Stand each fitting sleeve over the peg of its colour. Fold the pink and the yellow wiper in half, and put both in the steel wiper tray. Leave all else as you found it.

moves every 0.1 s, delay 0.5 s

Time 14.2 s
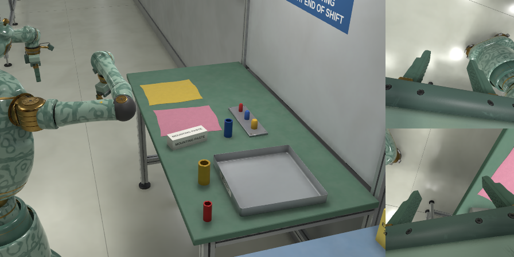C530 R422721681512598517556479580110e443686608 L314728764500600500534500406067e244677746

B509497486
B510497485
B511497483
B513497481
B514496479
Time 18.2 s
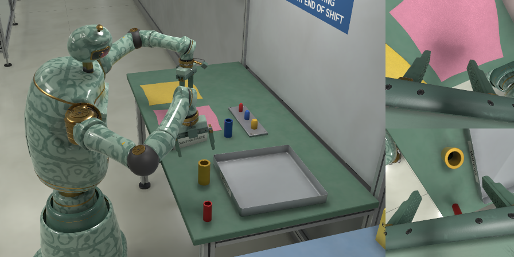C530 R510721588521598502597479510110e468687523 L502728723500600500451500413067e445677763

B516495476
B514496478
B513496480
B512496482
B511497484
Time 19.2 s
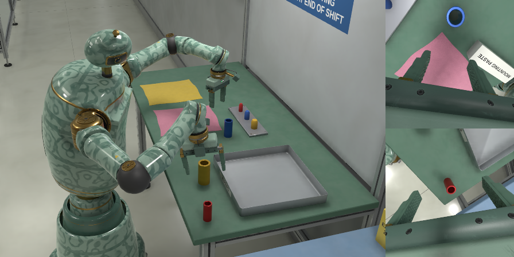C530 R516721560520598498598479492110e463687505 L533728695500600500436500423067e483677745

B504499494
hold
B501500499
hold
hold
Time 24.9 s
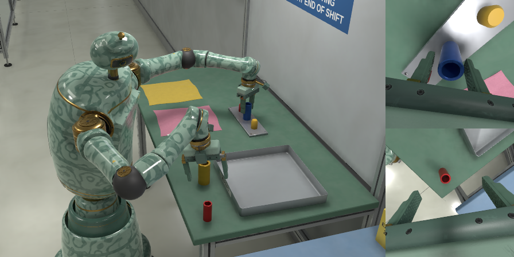C530 R517721552520598497597479487110e462687500 L567749722500600500433500426053e496690738

L489465478
L482483462
L479497453
L477501450
L476501449
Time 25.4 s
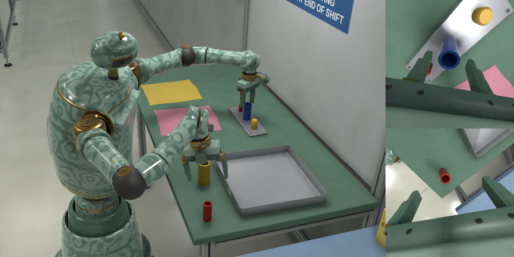C530 R517721552520598497597479487110e462687500 L567737720500600500433500426076e496685738

L477501450
L477501449e510491485
L477501449
L477500449500500501500
L477501450
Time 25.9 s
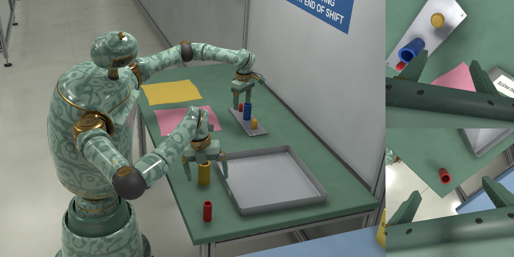C530 R517721552520598497597479487110e462687500 L556733696501600500433501426076e496682737

L477501450
L477500450
L477500450
L478500450
L478501451
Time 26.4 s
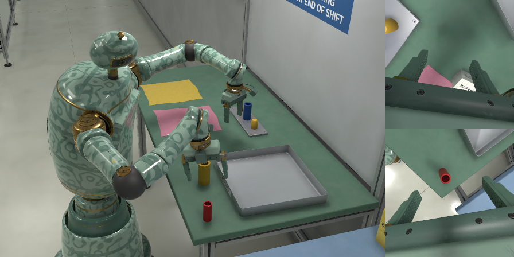C530 R517721552520598497597479487110e462687500 L545733668500600501433501426076e503677727

L478500451
L478500450
L478500450
L478500450
L478500451
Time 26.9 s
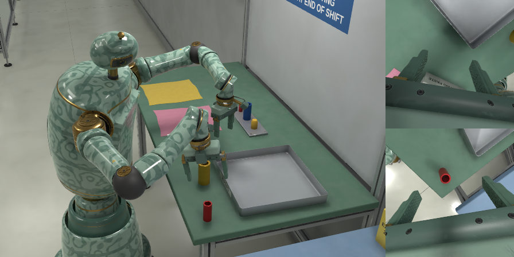C530 R517721552520598497597479487110e462686500 L534734640500600501433501426076e510674708

L480500457
L484500466
L490500478
L496499491
hold
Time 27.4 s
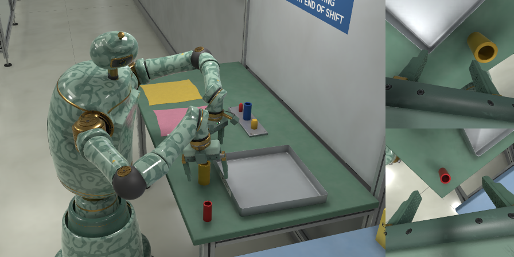C530 R517721552520598497597479487110e462686500 L522734612500600501433501426076e512671683

hold
hold
L496510500
L492520500
L494526501
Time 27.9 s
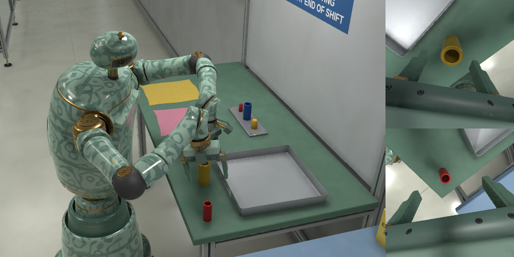C530 R517721552520598497597479487110e462687500 L518734602500600500433500426076e511670673

L498527501
L499523500
L499517500500500500465
L499508500
L500501500
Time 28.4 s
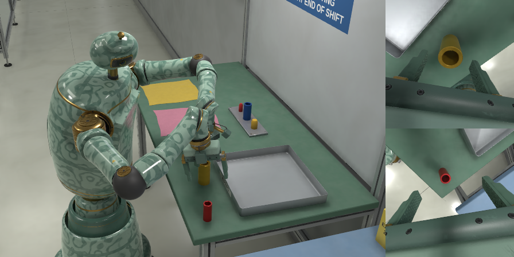C530 R517721552520598497597479487110e462687500 L516741602501600500433500426076e512675673

hold
hold
R500501500500502500494 L500487501500500500494
R500502500500504501500 L500473502
R499503500501506501494 L503461506
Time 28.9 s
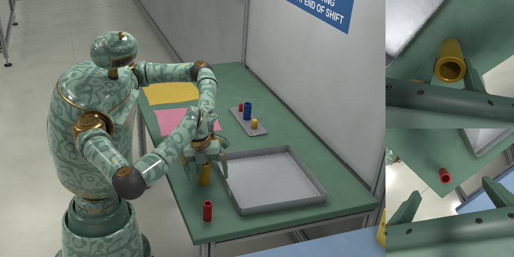C530 R517721552520598497597479487110e462687500 L516749602500600500433500426046e513680673

R499504499501508502500 L508456513
R500506499501510502494 L516465527
R501507499501510502500 L523480538
R501507500501510502494 L527491545
R501506499501511502500 L528497546
R500506499502511502494 L527499545
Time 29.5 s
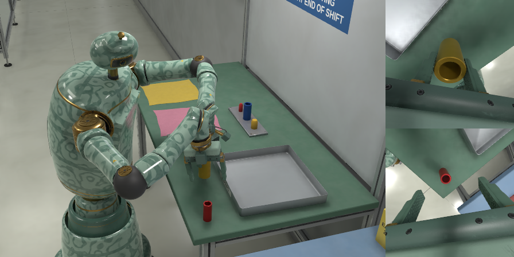C530 R517722552519598497596481480098e462686500 L517737604500600500433500426046e512670676

R500506499502511502500 L527500545
R500507499501511503494 L527499545
R501507499501511503500 L528499546
R500506499501511502494 L528499545
R500506499501511502500 L528499546
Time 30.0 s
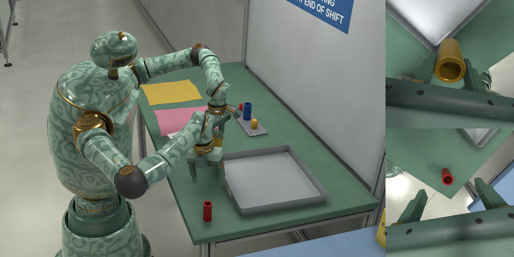C530 R518726551514599496591485461080e463687501 L530729625500600500433500426046e511670698

R500506499502511502494 L527499545
R500507499502511502500 L528499545500500499500
R500507499501511502500 L528499544
R501506499501510502500 L527498545
R501506499501510502500 L527498545
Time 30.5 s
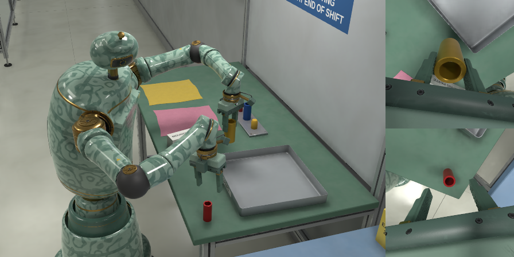C530 R519730551509600496581491442068e464687502 L545729651500600500433500426046e508674715

R500507499501511502500 L528499545
R500506499501510502497 L528500545
R500505499501509502500 L527501543
R500503500501507502497 L522502535
R500502500501504501500 L515502524
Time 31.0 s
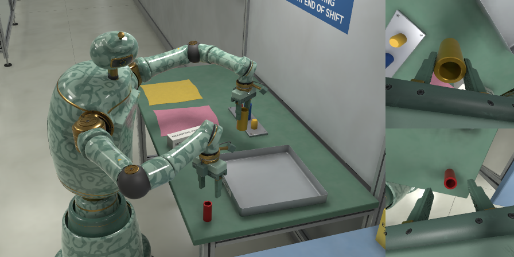C530 R519734550504600498568496427062e465687502 L559729676500600500433500426046e505678724

R500501500501502500500 L508500513
R499500499
hold
R499499500
hold
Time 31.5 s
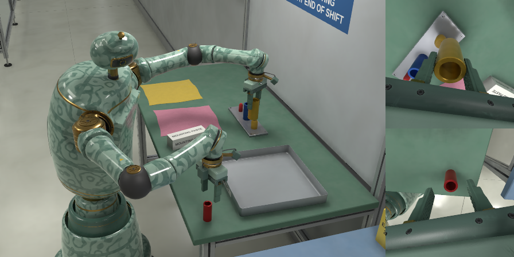C530 R520737550500600500555500417059e466688503 L572731698499600500433499426046e505681724

hold
L499505501
L499511502
L499514501
L499514500
L499516500
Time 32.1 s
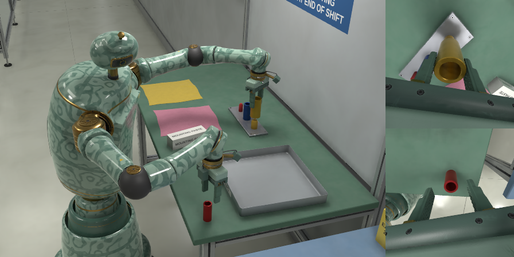C530 R520737550500600500554500416059e465688502 L574731700500600500433500426046e505682723

L499517500
L499518500
L500516500
L499510500
hold
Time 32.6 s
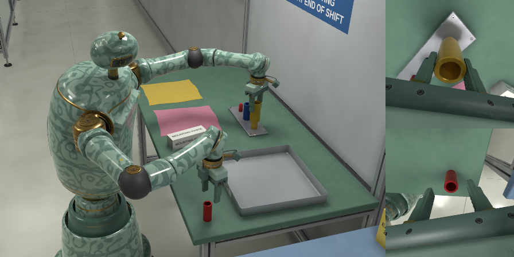C530 R520737550500600500554500416059e465688502 L574738701500600500433500426046e505686724

hold
hold
R495509497 L500499500500500500516
R492520495
R493527496
